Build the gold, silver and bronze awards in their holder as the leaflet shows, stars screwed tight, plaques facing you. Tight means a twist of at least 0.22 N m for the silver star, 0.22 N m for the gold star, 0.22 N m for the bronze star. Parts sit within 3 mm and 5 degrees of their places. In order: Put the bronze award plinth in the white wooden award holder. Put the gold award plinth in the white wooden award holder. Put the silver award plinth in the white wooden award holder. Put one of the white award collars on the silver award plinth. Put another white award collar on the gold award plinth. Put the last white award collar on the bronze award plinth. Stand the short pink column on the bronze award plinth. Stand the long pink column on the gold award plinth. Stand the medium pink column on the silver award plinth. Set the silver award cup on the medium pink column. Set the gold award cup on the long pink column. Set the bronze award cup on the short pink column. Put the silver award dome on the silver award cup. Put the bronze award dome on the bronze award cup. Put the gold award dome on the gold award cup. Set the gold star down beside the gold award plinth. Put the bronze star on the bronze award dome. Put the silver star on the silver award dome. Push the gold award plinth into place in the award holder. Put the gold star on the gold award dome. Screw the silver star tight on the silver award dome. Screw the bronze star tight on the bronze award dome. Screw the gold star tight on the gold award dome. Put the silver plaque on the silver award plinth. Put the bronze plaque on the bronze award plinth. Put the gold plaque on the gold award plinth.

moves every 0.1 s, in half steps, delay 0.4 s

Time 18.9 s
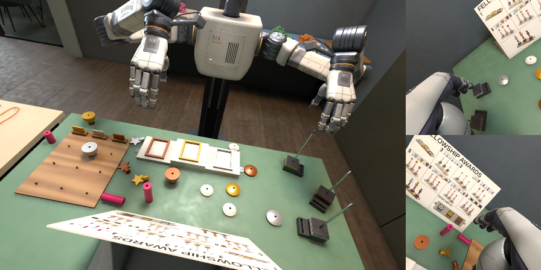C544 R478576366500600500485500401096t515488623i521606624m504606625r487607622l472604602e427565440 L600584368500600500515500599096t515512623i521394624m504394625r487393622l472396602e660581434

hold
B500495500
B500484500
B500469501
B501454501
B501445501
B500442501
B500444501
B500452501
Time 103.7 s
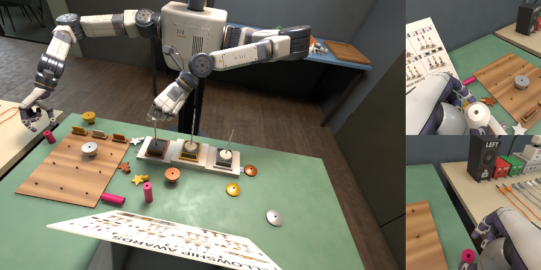C544 R367637386527589464420500440026t515518625i515575625m506543575r490540566l479539560e358587500 L472607379457589518539500592026t516482624i515426625m507455562r490458556l478458551e581549417

L500588500e492556486
L500584500e490556487
L500570500e495546491
L500550500
L500532500
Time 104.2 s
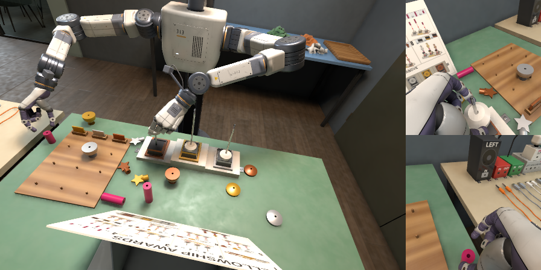C544 R367637386527589464420500440026t515518625i515575625m506543575r490540566l479539560e358587500 L473624379457589518539500592026t516482624i515426625m507455562r490458556l478458551e580558414

L500520500
L500510500
hold
hold
R500512500 Lt500491499i501508499r500499500
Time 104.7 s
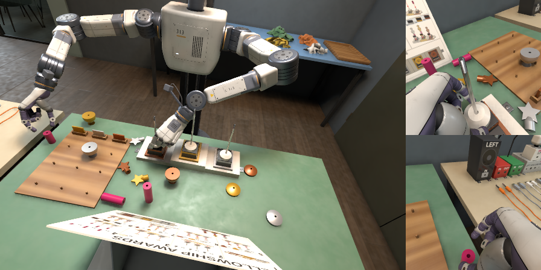C544 R367637386527589464420500440026t515518625i515575625m506543575r490540566l479539560e358587500 L472639379457589518539500592026t516482624i515426625m507455562r490458556l478458551e578568412

R500526500 Lt500497500i500503500r500499500
R500540500 Lt500501500i500499500r500501500
R500544500 Lt500503500i500497500r500501500
R500540500 Lt500505500i500495500
R500530500t500506500i500496501 L500498500t500508500i500492500m500501505r500501504l501502502
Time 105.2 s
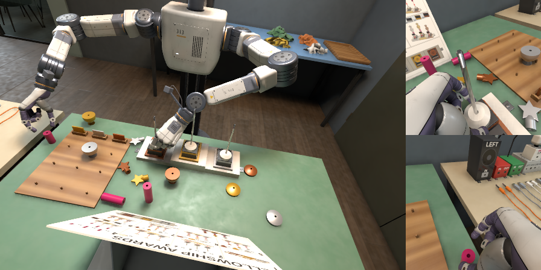C544 R367639386527589464420500440026t515518625i515575625m506543575r490540566l479539560e358587500 L473641379457589518539500592026t516482625i515426625m507455562r490457556l478458551e578569412

R500520500 L500484500t500506500i500494500m500502507l500501503
R500512500t500506500i500495500 L500462500t499498500i500501500m500501511r500501509l500503508
R500506500t500505500i500493500 L500432500t500491500i501507500m500500507r500501506
Rt500505500i500493500 L500408500t500494500i500505500m500500505r500500505e507432513
Rt500505500i500494500 L506392495t500499500i500501500e508424517
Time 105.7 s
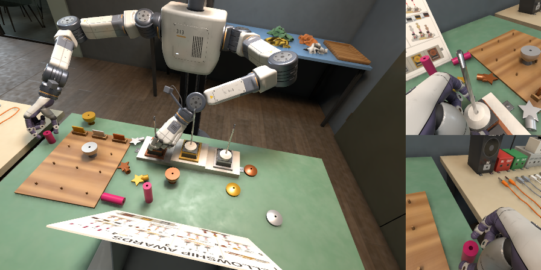C544 R367647386527589464420500440022t515521625i515574626m506543575r490540566l479539560e359589499 L472640379457589518539500592037t516489625i515418625m507456565r490459558l479459552e578569412

R500498500t500505500i501493500 L513388485t500496499i500504499m499500500r500499500e515428522
Rt500502499i500495499 L534402466t500498500i500502500r500500501e528450523
Rt500506498i501491497m500500498r500500498l500500499 L551426446t500497500i500504500m500500499r500500499e536476521
Rt501511497i501488496m500500497r500500497l500500497 L567464428t500501500i500500501m501500500r500501500e539504515
Rt501513496m500500497r500500497 L572494416m500500501
